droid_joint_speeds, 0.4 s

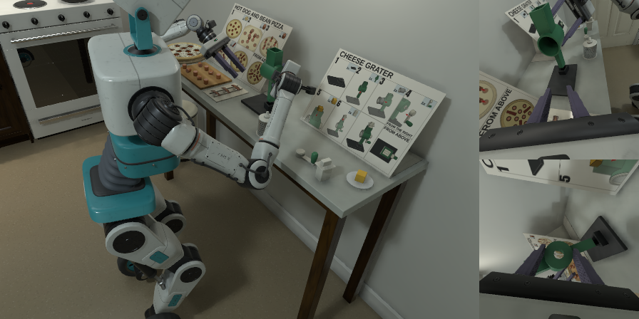R joints 49 11 -33 95 -116 60 94, 575 98 171, 39 86 -32, -49 -11 -87, 70. L joints 11 68 4 112 103 -66 135, 487 284 120, 49 -64 -59, -85 -49 -18, 39. Torso joints 309. Base. Camera -81 -984 737, 34 72 -61, 92 -39 5

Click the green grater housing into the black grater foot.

[-0.05, 0.00, 0.00, -0.02, 0.01, -0.06, -0.05, 0.53, 0.00, 0.00, 0.00, 0.00, 0.00, 0.00, 0.00, 0.69, 0.000, 0.000, 0.000, 0.000]
